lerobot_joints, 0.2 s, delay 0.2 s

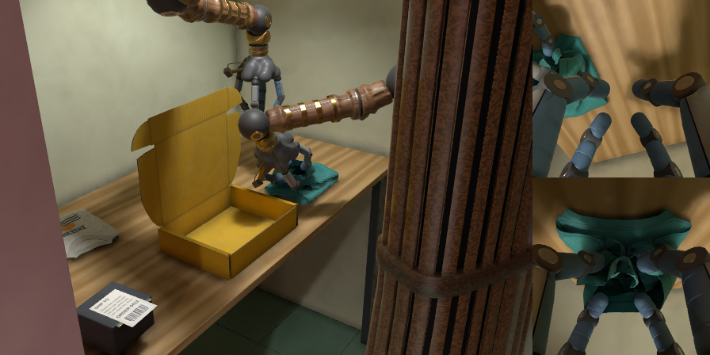R joints -15 27 -64 69 -7 -111 85, 513 68 79, 32 -59 -74, 87 -13 47, 58, tips 0 -40 179, 38 0 179, 0 38 179, -38 0 179. L joints 30 73 -107 88 73 -74 -63, 686 87 218, 0 0 -100, 60 80 0, 44, tips 0 32 179, 32 0 179, 0 -32 179, -31 0 179. Torso joints 595. Base. Camera -875 864 829, 80 -41 -43, -46 -89 -1
{"right_j1.pos": -15.0, "right_j2.pos": 26.9, "right_j3.pos": -63.7, "right_j4.pos": 69.1, "right_j5.pos": -7.1, "right_j6.pos": -111.4, "right_j7.pos": 85.5, "right_grip.pos": 30, "right_thumb_x.pos": 0.0, "right_thumb_y.pos": -39.8, "right_thumb_z.pos": 178.9, "right_index_x.pos": 38.2, "right_index_y.pos": 0.0, "right_index_z.pos": 178.5, "right_middle_x.pos": 0.0, "right_middle_y.pos": 37.7, "right_middle_z.pos": 178.6, "right_ring_x.pos": -37.9, "right_ring_y.pos": -0.1, "right_ring_z.pos": 178.7, "left_j1.pos": 29.8, "left_j2.pos": 73.1, "left_j3.pos": -106.6, "left_j4.pos": 88.1, "left_j5.pos": 72.5, "left_j6.pos": -73.8, "left_j7.pos": -63.3, "left_grip.pos": 22, "left_thumb_x.pos": 0.0, "left_thumb_y.pos": 31.5, "left_thumb_z.pos": 179.2, "left_index_x.pos": 31.7, "left_index_y.pos": -0.1, "left_index_z.pos": 178.7, "left_middle_x.pos": 0.0, "left_middle_y.pos": -31.8, "left_middle_z.pos": 178.8, "left_ring_x.pos": -31.3, "left_ring_y.pos": 0.0, "left_ring_z.pos": 179.0, "t1.pos": 595.4, "forward.pos": 0.0, "left.pos": 0.0, "turn_left.pos": 0.0}

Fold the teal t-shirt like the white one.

{"right_j1.pos": -14.7, "right_j2.pos": 26.7, "right_j3.pos": -63.3, "right_j4.pos": 70.2, "right_j5.pos": -6.4, "right_j6.pos": -111.4, "right_j7.pos": 85.1, "right_grip.pos": 28, "right_thumb_x.pos": 0.0, "right_thumb_y.pos": -34.9, "right_thumb_z.pos": 179.1, "right_index_x.pos": 36.1, "right_index_y.pos": 0.1, "right_index_z.pos": 178.6, "right_middle_x.pos": 0.0, "right_middle_y.pos": 35.8, "right_middle_z.pos": 178.7, "right_ring_x.pos": -35.9, "right_ring_y.pos": -0.1, "right_ring_z.pos": 178.7, "left_j1.pos": 29.8, "left_j2.pos": 73.1, "left_j3.pos": -106.6, "left_j4.pos": 88.1, "left_j5.pos": 72.5, "left_j6.pos": -73.8, "left_j7.pos": -63.3, "left_grip.pos": 23, "left_thumb_x.pos": 0.0, "left_thumb_y.pos": 31.7, "left_thumb_z.pos": 179.5, "left_index_x.pos": 32.2, "left_index_y.pos": -0.1, "left_index_z.pos": 179.1, "left_middle_x.pos": 0.0, "left_middle_y.pos": -32.2, "left_middle_z.pos": 179.0, "left_ring_x.pos": -31.7, "left_ring_y.pos": 0.0, "left_ring_z.pos": 179.2, "t1.pos": 595.4, "forward.pos": 0.0, "left.pos": 0.0, "turn_left.pos": 0.0}
